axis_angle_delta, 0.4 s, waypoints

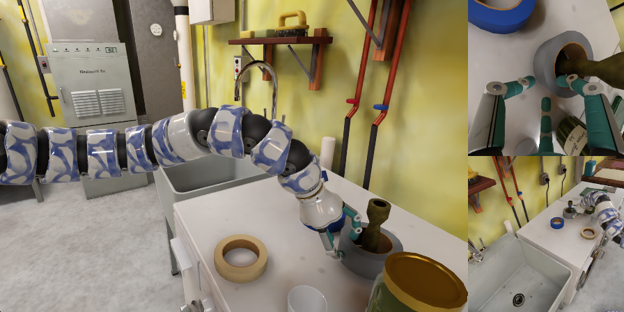R 736 -576 67, 45 -28 -85, -8 -96 28, 41, tips 0 -28 146, 25 14 146, -25 15 146. Camera 289 -797 465, 54 74 -40, 80 -60 -1

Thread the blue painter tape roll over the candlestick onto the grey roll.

position: -1.0 5.4 4.6; rotation: -0.08 -0.22 0.97 3.2; gripper: 4.1; thumb: 0.0 0.0 0.0; index: 0.0 0.0 0.0; middle: 0.0 0.0 0.0
